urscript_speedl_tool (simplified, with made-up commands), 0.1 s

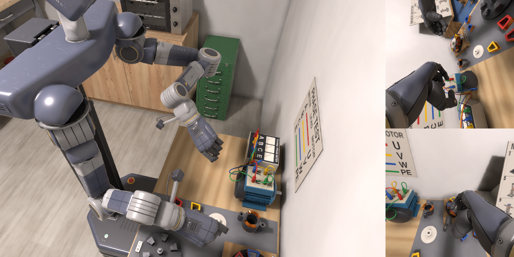R 71 733 303, 38 84 39, 83 -12 -55, 9, tips 17 30 106, 18 64 108, 6 44 74, -10 41 66, -21 39 60. L 88 708 539, 60 79 13, -22 0 98, 17, tips 16 -25 106, 17 -69 107, 6 -44 74, -10 -40 66, -21 -39 60. Base. Camera 1743, 1 74 67, 100 -1 0

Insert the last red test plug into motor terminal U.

halt
